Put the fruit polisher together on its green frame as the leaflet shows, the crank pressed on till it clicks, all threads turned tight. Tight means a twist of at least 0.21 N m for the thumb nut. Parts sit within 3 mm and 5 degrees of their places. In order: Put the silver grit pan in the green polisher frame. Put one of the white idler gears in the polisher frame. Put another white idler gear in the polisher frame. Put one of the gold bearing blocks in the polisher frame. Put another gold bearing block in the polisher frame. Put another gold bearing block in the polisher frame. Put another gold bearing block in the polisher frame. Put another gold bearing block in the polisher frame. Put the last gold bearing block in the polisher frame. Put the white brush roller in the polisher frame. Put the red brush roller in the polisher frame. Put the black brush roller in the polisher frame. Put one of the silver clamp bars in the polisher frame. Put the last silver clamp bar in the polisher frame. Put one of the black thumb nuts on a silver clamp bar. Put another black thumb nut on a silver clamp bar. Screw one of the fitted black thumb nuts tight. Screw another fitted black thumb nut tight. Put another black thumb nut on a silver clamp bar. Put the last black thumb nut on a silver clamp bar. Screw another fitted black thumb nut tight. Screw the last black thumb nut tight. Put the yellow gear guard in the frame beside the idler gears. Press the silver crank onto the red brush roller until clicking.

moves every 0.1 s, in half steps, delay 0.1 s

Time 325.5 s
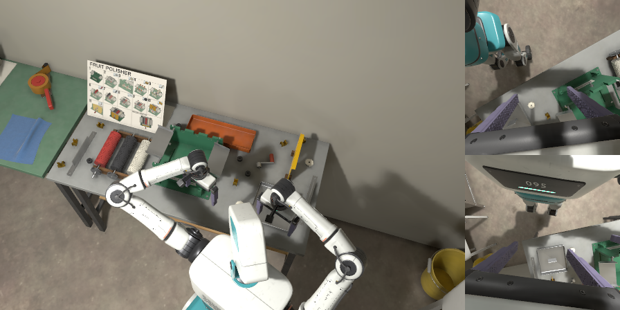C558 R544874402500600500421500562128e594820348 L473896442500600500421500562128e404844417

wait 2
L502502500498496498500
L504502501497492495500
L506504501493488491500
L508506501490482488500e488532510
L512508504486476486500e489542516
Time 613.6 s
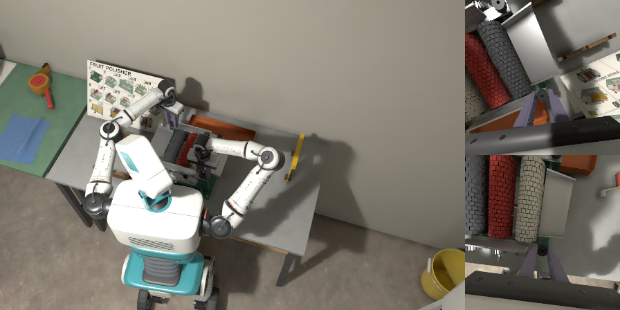C558 R474925479500600500595500469025e539835449 L434924550500600500416500555034e380867498

L500502498500484500500
L500502500500444500500
L500500500500410500500
L500500498500398500500
L500500500500396500500
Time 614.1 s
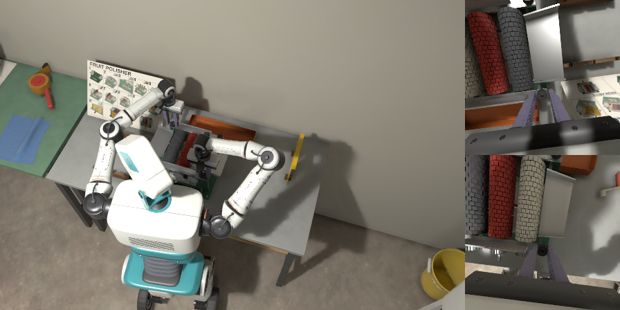C558 R474925479500600500595500469025e539835449 L434925550500600500402500520034e380867498

L500500500500396500500
L500500500500396500500e497490495
L498500500500396500500
L498500500500396498500
L500500500500398498500
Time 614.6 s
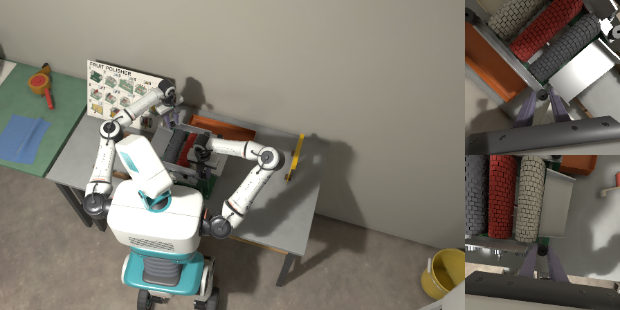C558 R474925479500600500595500469025e539835449 L434925550499600500429500429034e381866498

L500500500500398500500
L500500498500396500500
L500498500502396500500
L500498500502396500500
L500500500500396500500
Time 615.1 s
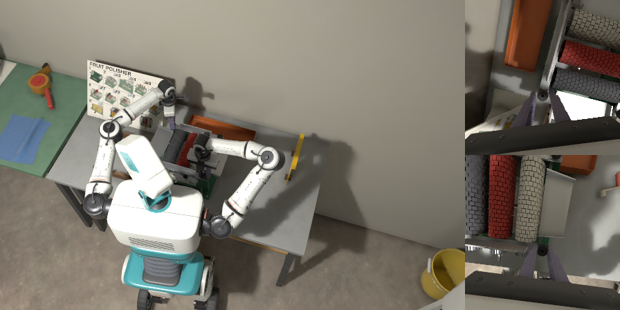C558 R474925479500600500595500469025e539835449 L434925550500600500519501402034e380865498

L500500500500396498500
L500500500500396498500
L498500500500398500500
L500500500500398500500
L500500500500396500500
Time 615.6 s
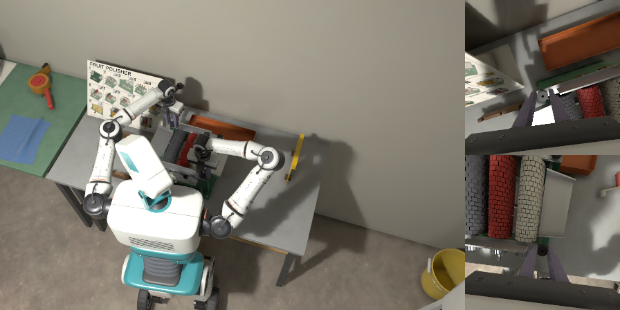C558 R474925479500600500595500469025e539835449 L434925550500600500592500462034e380865498

L500500500500412500500
L500500500500452500500
hold
hold
L498500498500502500466
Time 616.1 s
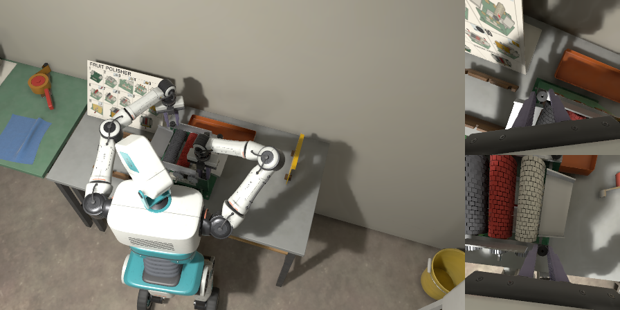C558 R474925479500600500595500469025e539835449 L434925550500600500598500521034e381864497

hold
hold
hold
hold
hold
L500500500500516500500
